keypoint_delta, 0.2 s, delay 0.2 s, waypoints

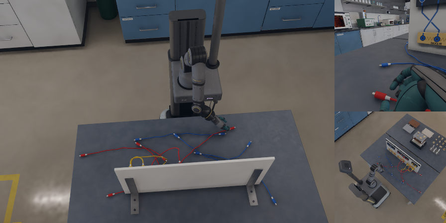R 293 1539 891, 69 68 24, 32 0 -95, 14, tips 14 21 91, 14 58 91, 5 36 63. Base. Camera 1574, -3 84 54, 100 3 0

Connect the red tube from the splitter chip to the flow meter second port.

R513508495501499496498499505t500500500i500501500m500500499 B500500500
